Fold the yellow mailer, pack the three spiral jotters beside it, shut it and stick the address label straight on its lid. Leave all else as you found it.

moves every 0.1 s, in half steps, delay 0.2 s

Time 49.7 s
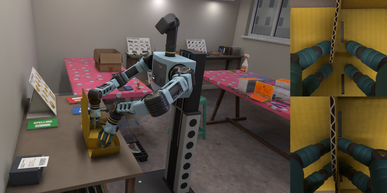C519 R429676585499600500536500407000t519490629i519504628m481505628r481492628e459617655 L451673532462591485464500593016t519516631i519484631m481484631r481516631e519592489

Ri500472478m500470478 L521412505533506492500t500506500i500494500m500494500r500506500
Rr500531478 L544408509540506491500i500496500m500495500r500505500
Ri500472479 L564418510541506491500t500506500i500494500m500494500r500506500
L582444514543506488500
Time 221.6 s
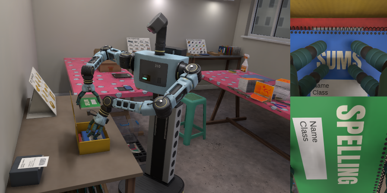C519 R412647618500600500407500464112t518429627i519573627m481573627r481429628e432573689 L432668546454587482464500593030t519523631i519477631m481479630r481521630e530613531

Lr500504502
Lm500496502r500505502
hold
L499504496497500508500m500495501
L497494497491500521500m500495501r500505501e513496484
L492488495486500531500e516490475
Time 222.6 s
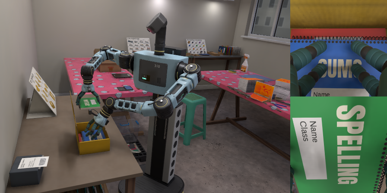C519 R411648618500600500407500464112t518429627i519573627m481573627r481429628e432573689 L430666545442578477464501593030t519523631i519477631m481475632r481526632e531612527

L480506503486502537500e380308539
Rm500445506r500543507 L486510480489498528500e381320580
L493510464491496516500e423390574
L497506469
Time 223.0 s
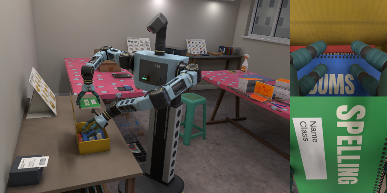C519 R412647618500600500407500464112t518429627i519573627m481573627r481429628e432573689 L425665548425560472465499594030t519523631i519477631m481476631r481524631e522594526

L494504483
L490504491
L485502495e500516504
L483502496
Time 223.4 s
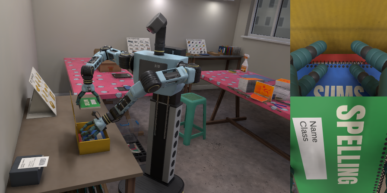C519 R411647618500600500407500464112t518429627i519573627m481573627r481429628e432573689 L423667543421553469463500593030t519523631i519477631m481476631r481524631e512581535

L485502493
L490502495
L494502496
L497500497
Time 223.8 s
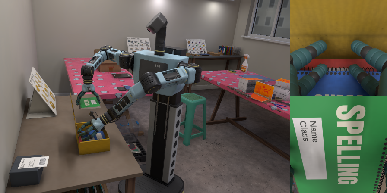C519 R411647618500600500407500464112t518429627i519573627m481573627r481429628e432573689 L420667542421553469463501593030t519523631i519477631m481476631r481523631e512583536

hold
Li500500501
hold
Lt499501501
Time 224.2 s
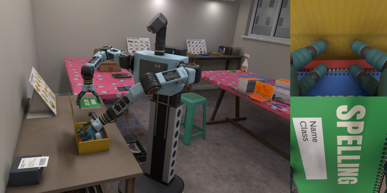C519 R412647618500600500407500464112t518429627i519573627m481573627r481429628e432573689 L419667541421553469463500593030t519523631i519477631m481476631r481523631e512584536

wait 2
L508490503i500499500
L519476506e511482479
L537442503505500490500t500499499e523448455
Re499500498 L556410502511500479500t501499499e543422432
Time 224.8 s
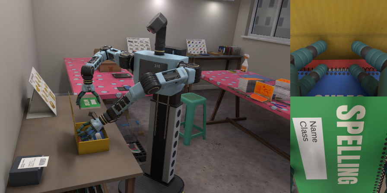C519 R411647618500600500407500464112t518429627i519573627m481573627r481429628e432573689 L420667541422553469463501593031t518524632i519477631m481476631r481523631e512583536

R504496500 L576396492513500467500e558400427
Ri500446506r500542507 L592400484517500461500
L604416469518502457500
R504496499 L612432457518500457500
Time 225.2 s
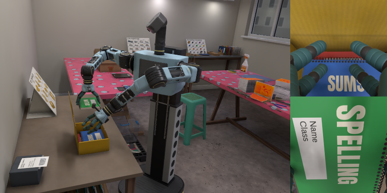C519 R411647618500600500407500464112t518429627i519573627m481573627r481429628e432573689 L430653541429565471463500593030t519523631i519477631m481476631r481523631e518572526

R507496485 L616450445519500454500
R514494465499498503500 L619462435519498454500
R524492435500498504500 L621476430519498454500
R532492411498498505500 L623484430520498456500
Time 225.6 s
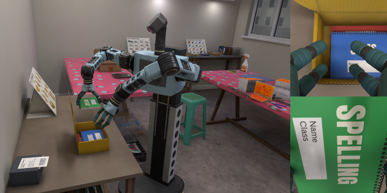C519 R412647617500600500407500464112t518429627i519573627m481573627r481429628e431574689 L449643533448582479463501593030t519523631i519477631m481476631r481523631e531553519

R537490396498498505500 L626492433517500459500e587482465
R538490391496498506500 L629496434515500466500e598500460
R540490391497498508500 L631496433510500477500e619522453
R540490391495498508500 L631498435e642548450
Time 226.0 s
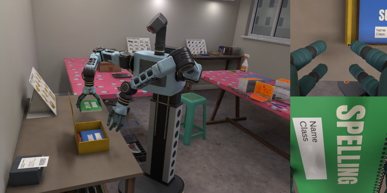C519 R417646602497600500407497463112t518429627i519573627m481573627r481429628e421575679 L469641521469594487462500593030t519523631i519477631m481476631r481523631e546546513

R543492387492498518500 L623498440e644552462
R543496383487498528500 L607500449e624554478
R544500379484500536500 L583500460e599544490
R542504379483500539500 L560500471e570534497
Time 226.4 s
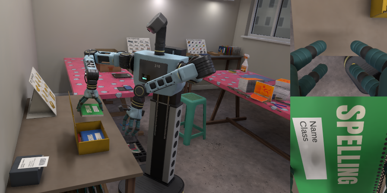C519 R423645583490599497408489462112t518429627i519573627m481573627r481429628e409577660 L490640511475596490462500593030t519523631i519477631m481476631r481523631e568551505

R537504390482500537500 L536500482
R533504406484498532500
R526502428486498525500 L508500499
R519500448490498519500
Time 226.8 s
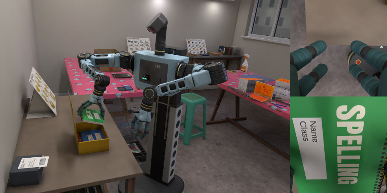C519 R429646563469594489412467465112t518429627i519573627m481573627r481429628e404580634 L500640506476597490462500593030t519523631i519477631m481476631r481523631e583557504

R510498470
hold
hold
R501498502498500501500
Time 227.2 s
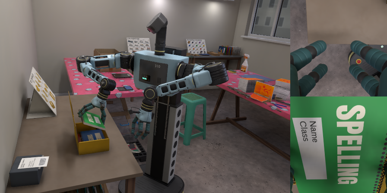C519 R431646554460590484417457466112t518429627i519573627m481573627r481429628e405582620 L500640506476597490462500593030t519523631i519477631m481476631r481523631e584557504

Rm500444506r500541507
hold
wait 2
R501500502 L501498502
hold
